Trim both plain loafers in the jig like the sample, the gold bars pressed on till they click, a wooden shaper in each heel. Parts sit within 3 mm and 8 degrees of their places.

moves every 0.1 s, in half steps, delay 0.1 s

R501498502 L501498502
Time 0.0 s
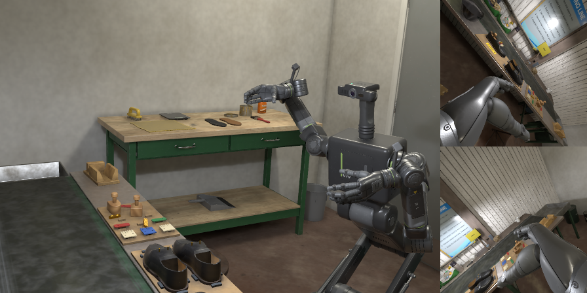C515 R544570721458530414409490541096t515488623i521606624m504606625r487607622l472604602e587575828 L597617608417512555550471582096t515512623i521394624m504394625r487393622l472396602e678673629

R504494502 L501494502
R505484504e507486503 L504482502e507484500
R506470505498500501500e511470505 L505468504498500501500e514468502
R506458505e512454506 L505456504e516456506
R505452504e512446503 L505454504e513450508
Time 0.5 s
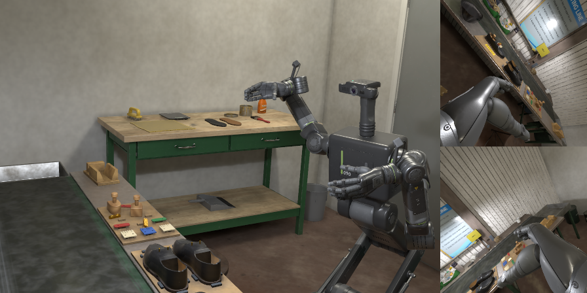C515 R545565722458529414409490541096t515488623i521606624m504606625r487607622l472604602e588572829 L597613609417512555550472582096t515512623i521394624m504394625r487393622l472396602e680670629

R502446503e513442501 L503446500e509442506
R501444502e513442501 L500444500e509440506
R500452500e511444502 L500450500e509444506
R500456500e508446501 L501456502e509450509
R500456500e507448500 L500456500e509452509
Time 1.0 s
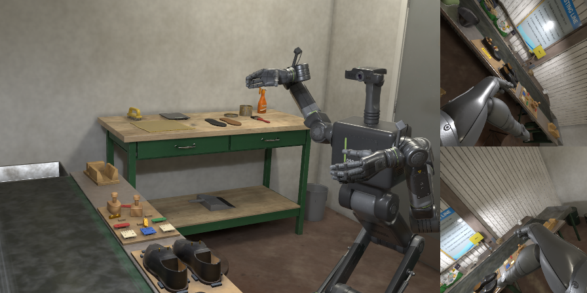C515 R545552722458529414409490541096t515488623i521606624m504606625r487607622l472604602e591558830 L598600609417512555550472582096t515512623i521394624m504394625r487393622l472396602e682656630

R502454499e507448500 L500456500e507452507
R500458500e506450501 L500458500e507454507
R500458500e506452501 L500458500e506454508
R500458500e503452500 L500460500e506454508
R500458500e503452500 L500458500e506454508
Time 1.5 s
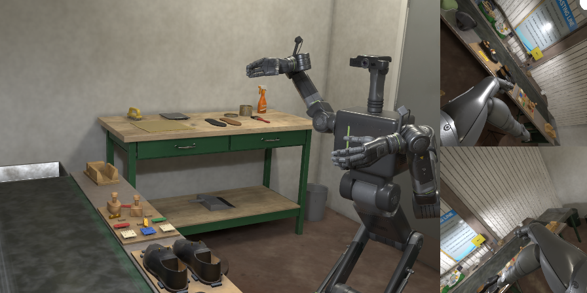C515 R545541722458529414409490541096t515488623i521606624m504606625r487607622l472604602e593544830 L598589609417512555550472582096t515512623i521394624m504394625r487393622l472396602e684643632

R500458500e503452500 L500458500e506452505
R499458498e502452499 L500458500e506452505
R499454498e502452499 L500456500e505452504
R499456498e502452499 L499458498e504454505
R500460500e502454499 L499460498e504454505
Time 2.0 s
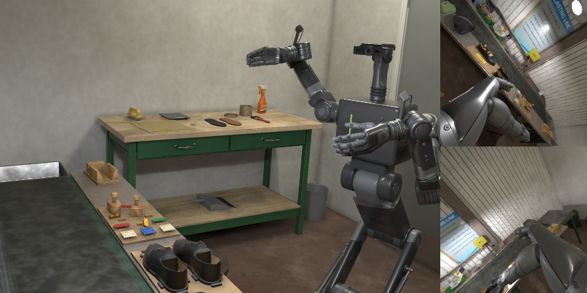C515 R545530722458529414409490541096t515488623i521606624m504606625r487607622l472604602e593532829 L598578609417512555550472582096t515512623i521394624m504394625r487393622l472396602e685631633

R500458500e500454500 L500458500e502454503
R499456498e499454498 L500456500e504454502
R499460498e496456498 L500460500e504456502
R500470500e496460501 L500470500e506462505
R500480500502500499500e496472501 L502480499502500499500e505474504
